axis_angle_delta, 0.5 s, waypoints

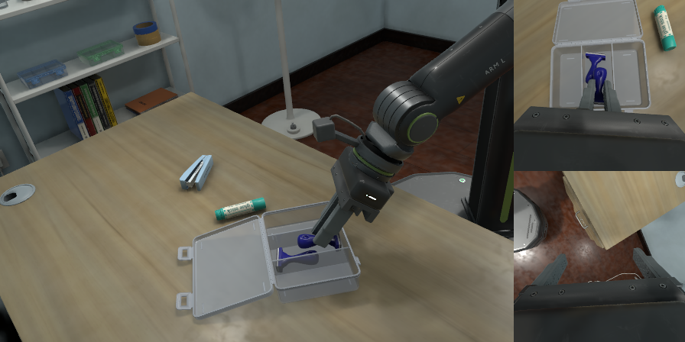R 597 4 303, 13 33 -94, 91 33 25, 110. L 371 618 40, 56 16 -81, 10 -99 -12, 13. Camera 355 1134 515, 15 -81 -56, -99 -9 -14

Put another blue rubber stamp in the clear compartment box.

right position: 0.0 0.0 0.0; rotation: 0.69 -0.66 -0.28 0.1
left position: -0.2 -0.3 -1.2; rotation: -0.02 0.01 -1.00 7.1; gripper: 1.2
